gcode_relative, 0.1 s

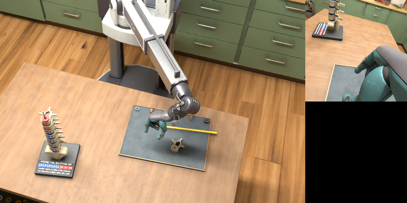R 682 333 148, 39 -10 -91, -22 -98 1, 27, tips 15 16 122, 15 79 123, 7 36 87, -9 32 78, -18 32 70. Base. Camera 1570 564 1615, -58 -15 -80, -29 96 3

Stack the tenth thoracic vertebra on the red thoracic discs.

G91 G1 X-6.5 Y18.3 Z-14.3 A0.1 B0.0 C-1.0 S27.0
